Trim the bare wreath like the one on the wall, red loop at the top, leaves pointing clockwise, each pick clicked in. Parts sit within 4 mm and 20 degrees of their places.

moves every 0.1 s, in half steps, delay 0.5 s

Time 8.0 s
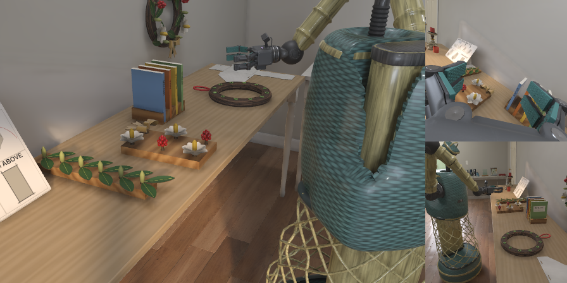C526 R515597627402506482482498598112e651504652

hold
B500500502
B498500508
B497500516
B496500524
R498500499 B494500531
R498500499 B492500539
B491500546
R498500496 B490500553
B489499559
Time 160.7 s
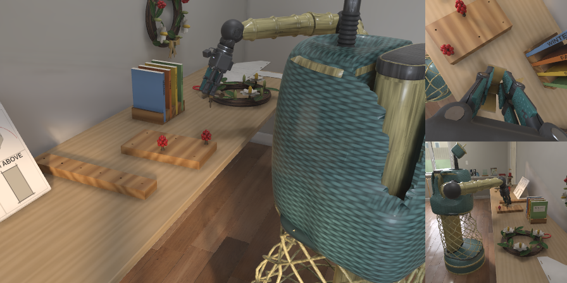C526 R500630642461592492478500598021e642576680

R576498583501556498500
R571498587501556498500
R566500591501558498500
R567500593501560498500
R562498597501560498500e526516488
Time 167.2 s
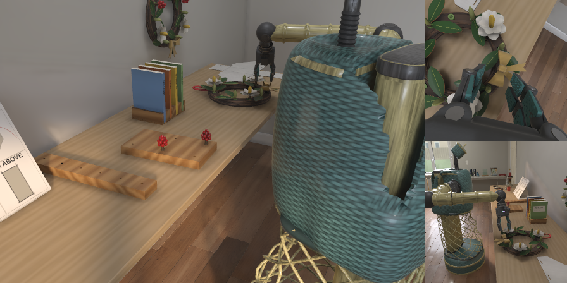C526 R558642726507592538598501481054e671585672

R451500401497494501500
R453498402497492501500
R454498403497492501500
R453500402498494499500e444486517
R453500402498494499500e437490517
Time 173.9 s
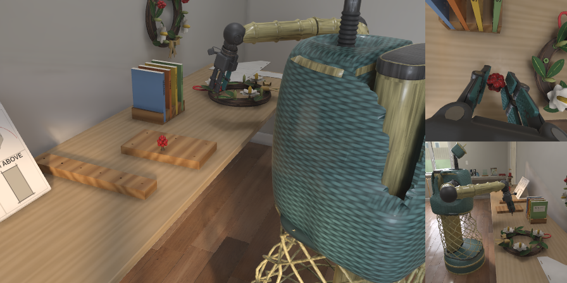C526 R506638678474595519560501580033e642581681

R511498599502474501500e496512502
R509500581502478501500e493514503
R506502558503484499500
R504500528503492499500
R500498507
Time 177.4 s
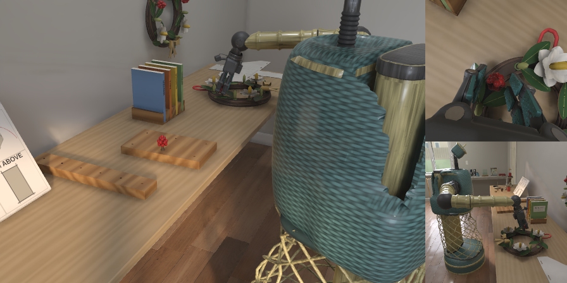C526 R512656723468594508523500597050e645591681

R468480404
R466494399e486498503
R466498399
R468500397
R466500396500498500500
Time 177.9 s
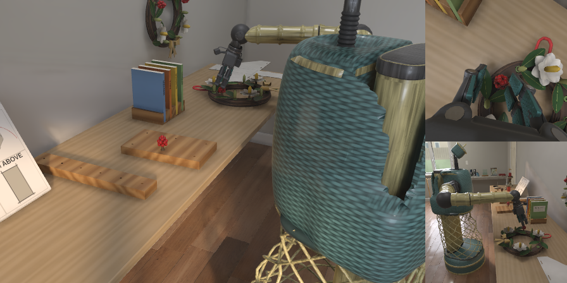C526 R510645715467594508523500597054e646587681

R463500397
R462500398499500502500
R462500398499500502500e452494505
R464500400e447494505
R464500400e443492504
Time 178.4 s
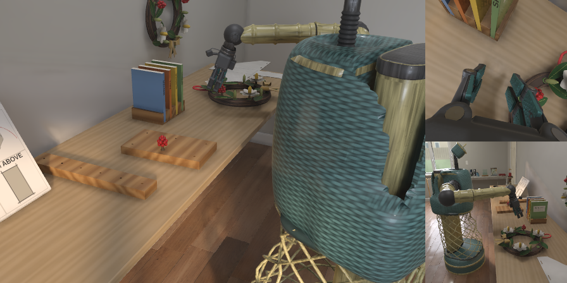C526 R501643688468594508523500597054e639585682

R462498398e437490503
R462498398499498502500e432488500
R461500400e430486499
R461500400e422488496
R461500400502500501500e417488493
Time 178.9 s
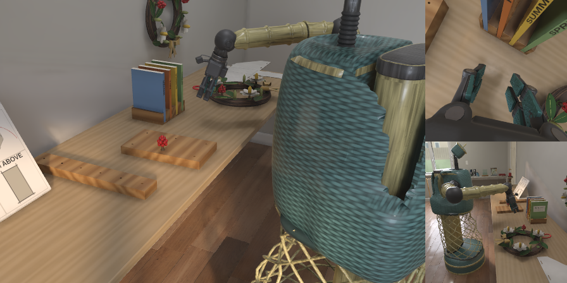C526 R491644660467594508523500597054e625582683

R461500400e410490489
R460500402
R460500402
R458500401
R458500401e404496473
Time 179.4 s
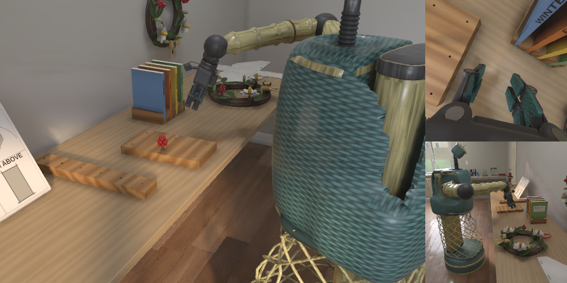C526 R481643635466594508522500597054e609579683

R458500401499498502500
R457500403
R458500405
R466504422
R475506446e448504474
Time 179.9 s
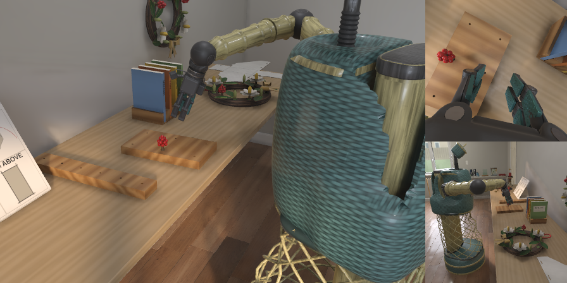C526 R469643605466594508522499597054e578575676

R488504474e474508489
hold
R500498500
hold
hold
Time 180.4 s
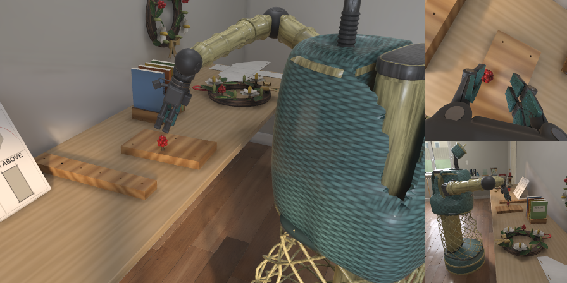C526 R458644581465593508522500598054e556573667

hold
hold
R501500503
hold
hold
hold
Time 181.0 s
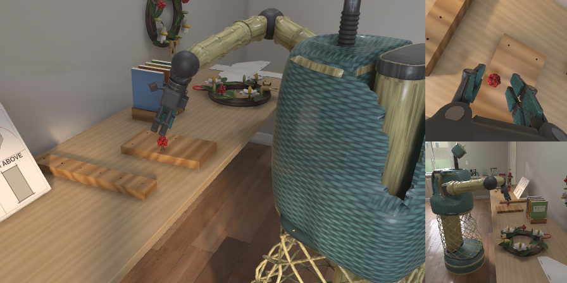C526 R458644579465593508522500598054e555574666

R501522498502502501496
R500542496
R500552496
R501550498
R501538498
R499520497
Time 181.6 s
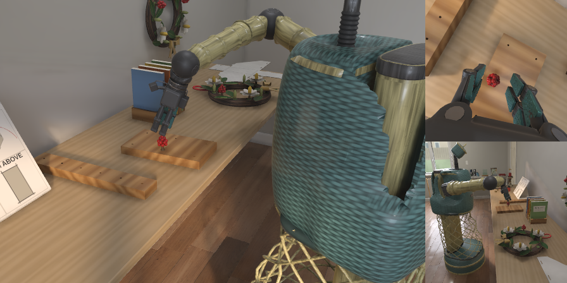C526 R458645580465593508522500598054e555574666

R498508499
R500502500
hold
R500500500500500500460
R500500500500500500460
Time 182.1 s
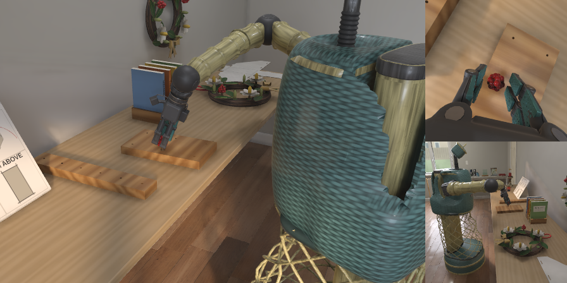C526 R458656579465593508522500597050e553579666

R500500500500500500460
R501500498500500500462
R501498498
R500486500e503500502
R500468500
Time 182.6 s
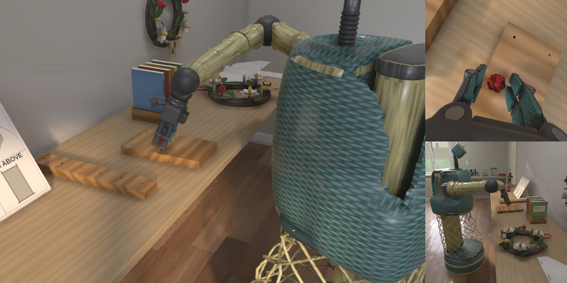C526 R458658579465593508522500597038e553580666

R500448500
R502432504
R511420521502502501500
R521420542500506500500e552460518
R533438568500510500500e572476528
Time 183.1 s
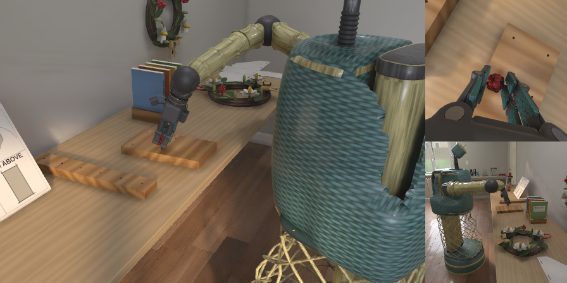C526 R458654579465593508522500597033e553579666

R540464586500514500500e587488535
R544484596500516500500e591500536
R546494597500516500500e590506533
R545500599501516498500e590508530
R542500599501516498500e587512526
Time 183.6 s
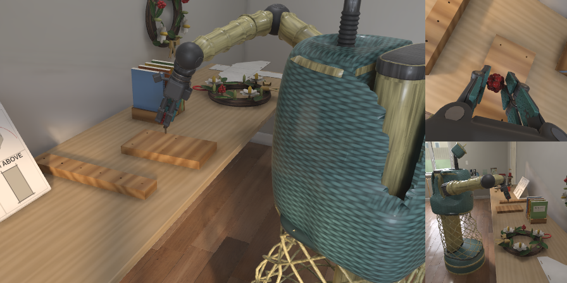C526 R462635588464593510526500596033e565569670

R542500599500514500500
R542500599500514500500
R542500599501516498500
R539500600501516498500
R537498599500516500500e576516507
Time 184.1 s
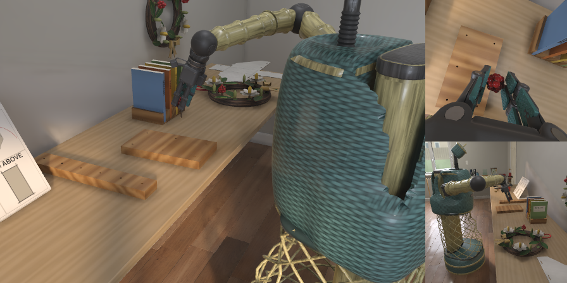C526 R473633612466593514539500592033e585570677

R537498599502516501500e572516505
R536500600503516499500e566514504
R536498600501514498500e561512500
R533500598500514500500e559512499
R532500600500516500500e550512498
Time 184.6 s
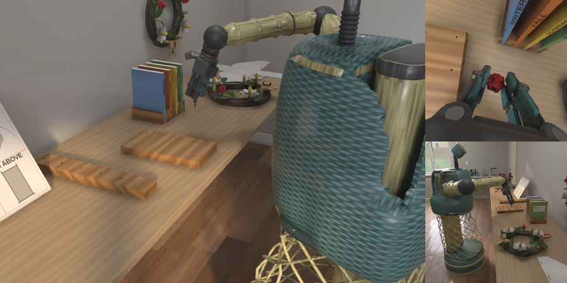C526 R485633643469593519553500585033e613574682

R532500603503516499500e544508497
R532500603503516499500e544510497
R531498602502514501500e535510496
R531498602500514500500e528506496
R528498602500516500500e523508498
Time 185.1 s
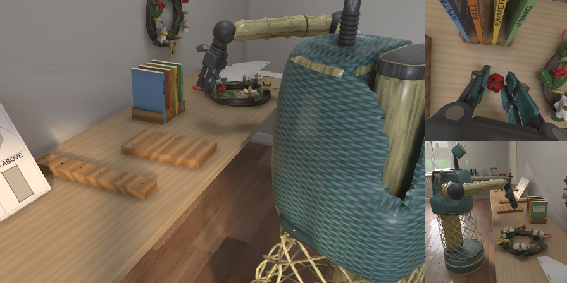C526 R495633670472593523564500577033e629577682

R528498602502516501500e520510498
R528500602503514499500
R527500604503514499500
R525498603500516500500
R525498603500516500500
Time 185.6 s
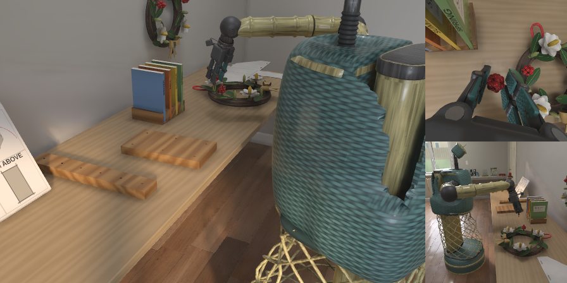C526 R504633699476593527574500567033e639580682

R524498605503516499500
R523500604503514499500e486508503
R521500603502514501500e481508504
R520500600502514501500e475508506
R515498582503512499500
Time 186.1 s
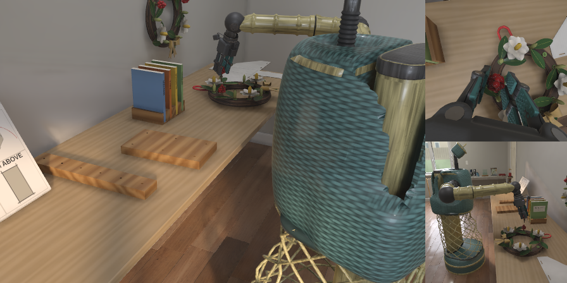C526 R512633728480593530583500556033e641581681

R509500557503510499500
R504500528
hold
hold
hold
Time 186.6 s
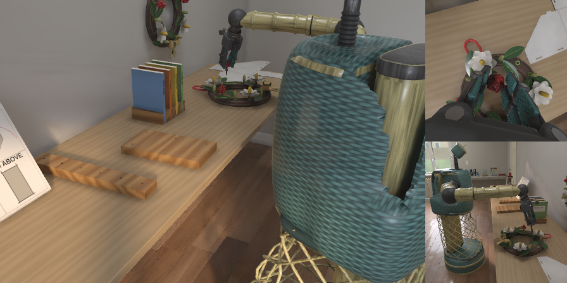C526 R518634755484593532590500545033e635582682

hold
hold
R498498496
hold
hold
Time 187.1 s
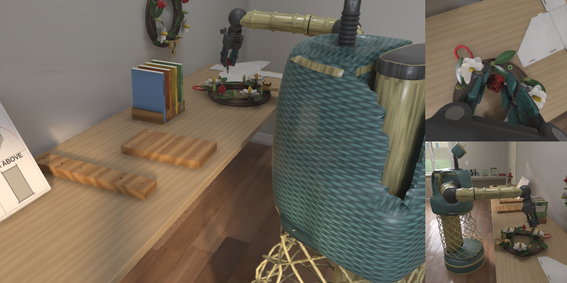C526 R519634759485593534591500542033e634582683

hold
R507506523
R516514550
R523528573499500502500
R526538582
R522544563
R511546535502500501500
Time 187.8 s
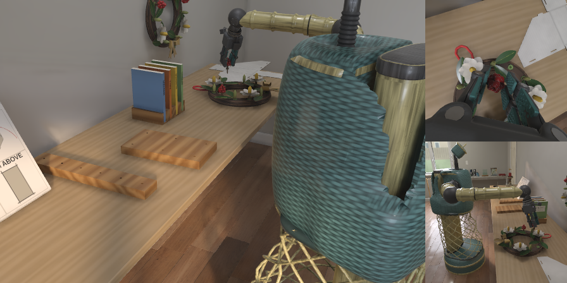C526 R518634759485593534590500543033e633582683

R504538512
R503534502
R503530499
R501530498
R497530498
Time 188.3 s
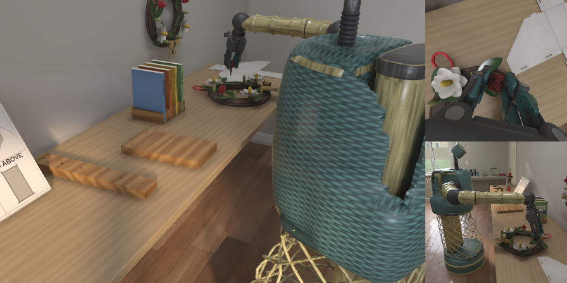C526 R524644777484593532590501543033e629587684

R498530499
R501524498
R499516497
R499512497
hold
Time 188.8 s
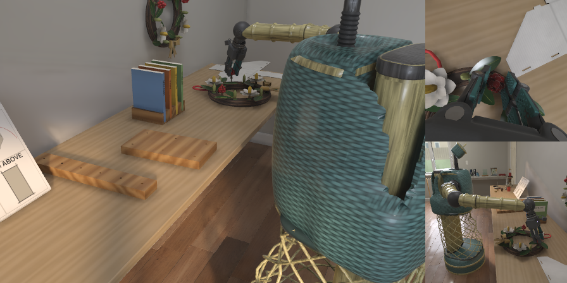C526 R525653778483593533590501543033e629590684

R498502499
R499494497
R499492497
R499490497
hold
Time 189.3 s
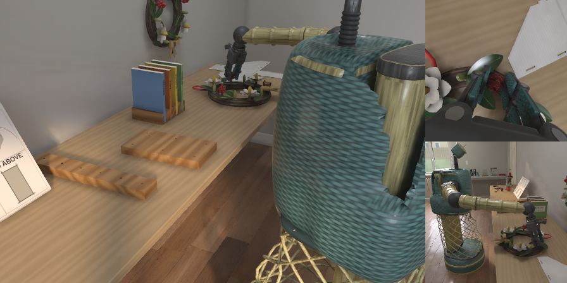C526 R525657778483593533590501543033e629592684

hold
hold
R501496498498500499516
R501498498
hold
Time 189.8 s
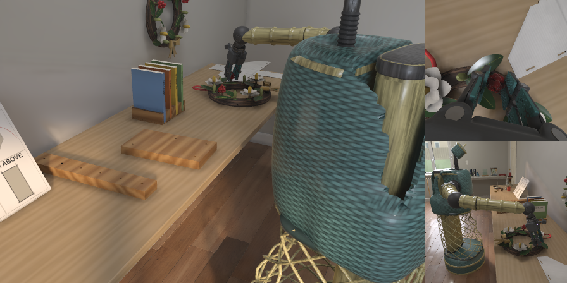C526 R525656778483593533590501543033e629591684

R499496497
R500484500e500502500
R498466499
R499446497
R498430496501500498540
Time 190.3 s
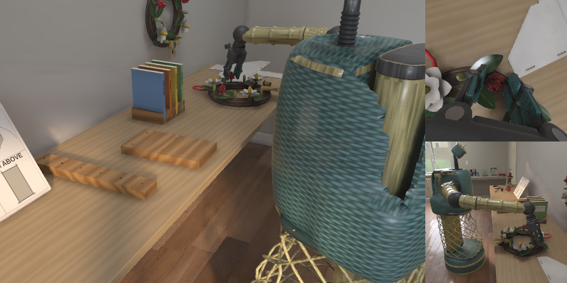C526 R525656778484593532590501543050e628591684

R502420489501500498540
R506414480500500500540
R517424461500500500537
R524440442500500500500
R530466425
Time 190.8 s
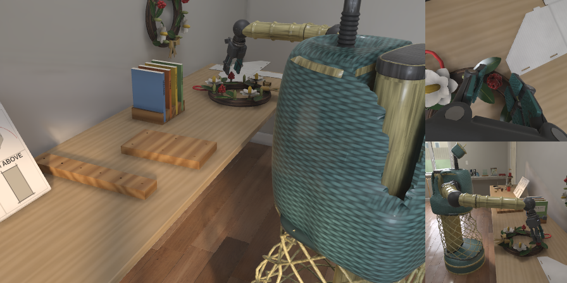C526 R525645778484593532590501543054e629588684

R532488419e571504488
R529500431
R519502451
R510502473
hold
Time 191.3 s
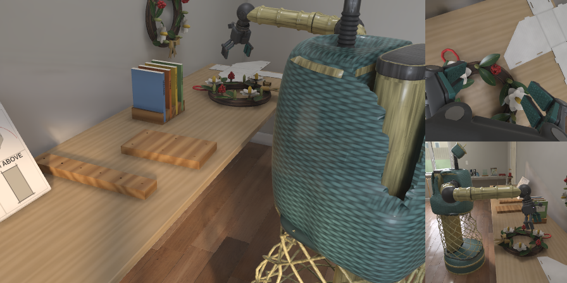C526 R530628766484593533590500543112e641581681

R501500498
hold
hold
hold
R497500498
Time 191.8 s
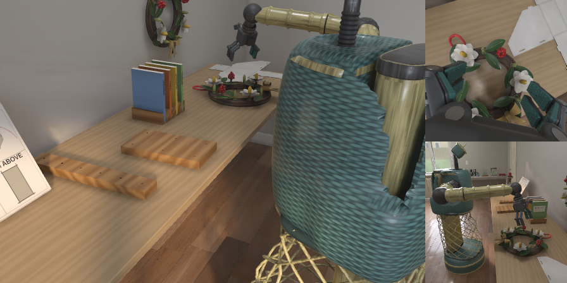C526 R534628755484593533590501543112e650582679

hold
hold
hold
hold
hold
hold
